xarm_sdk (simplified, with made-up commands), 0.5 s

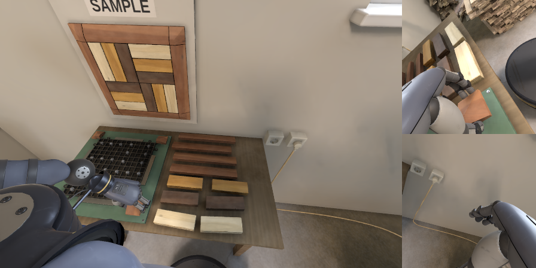R 381 -360 386, 0 0 -100, 100 0 0, 96, tips 15 -12 123, 21 106 124, 4 106 125, -13 107 122, -28 104 102. L 214 330 60, 0 3 -100, -31 95 3, 45, tips 15 -17 124, 24 -77 125, 6 -77 125, -10 -41 58, -22 -41 52. Base. Head 24 47. Camera 123 32 655, 62 28 -73, 41 -91 0
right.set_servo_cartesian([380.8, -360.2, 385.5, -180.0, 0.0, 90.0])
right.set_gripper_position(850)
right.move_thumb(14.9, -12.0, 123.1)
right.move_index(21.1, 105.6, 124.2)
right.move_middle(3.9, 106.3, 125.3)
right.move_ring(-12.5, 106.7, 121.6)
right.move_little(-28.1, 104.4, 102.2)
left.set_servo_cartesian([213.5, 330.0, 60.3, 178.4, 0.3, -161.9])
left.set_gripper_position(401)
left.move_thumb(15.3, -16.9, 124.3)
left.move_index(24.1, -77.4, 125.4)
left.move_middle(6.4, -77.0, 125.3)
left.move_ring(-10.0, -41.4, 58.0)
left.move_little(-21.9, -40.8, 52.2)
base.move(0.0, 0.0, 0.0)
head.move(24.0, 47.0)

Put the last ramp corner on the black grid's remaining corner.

right.set_servo_cartesian([380.6, -360.4, 385.6, -180.0, 0.0, 90.0])
left.set_servo_cartesian([214.4, 330.6, 35.6, 177.8, 0.2, -161.9])
left.set_gripper_position(271)
left.move_thumb(15.9, -24.1, 123.7)
left.move_index(23.2, -74.8, 125.0)
left.move_middle(6.3, -72.7, 124.9)
left.move_ring(-10.5, -40.8, 58.6)
left.move_little(-21.6, -40.8, 52.0)
